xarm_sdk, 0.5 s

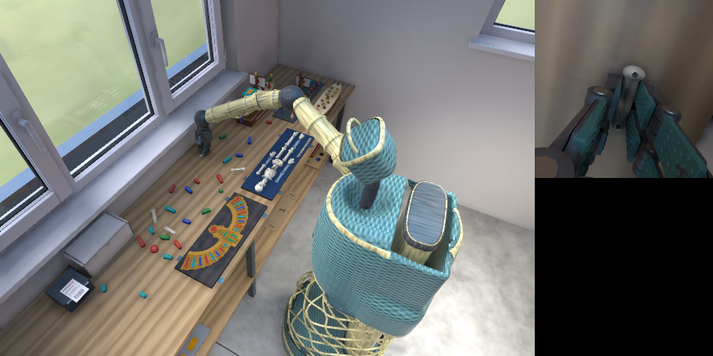R 959 -377 12, 9 -1 -100, 99 -9 9, 17. Base. Camera 63 809 1348, 27 -63 -73, -91 -41 1
arm.set_servo_cartesian([959.1, -377.4, 12.2, 174.8, -0.1, 84.6])
arm.set_gripper_position(125)
base.move(0.0, 0.0, 0.0)

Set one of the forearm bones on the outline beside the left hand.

arm.set_servo_cartesian([955.4, -378.7, 49.7, 174.8, -0.1, 84.6])
arm.set_gripper_position(101)
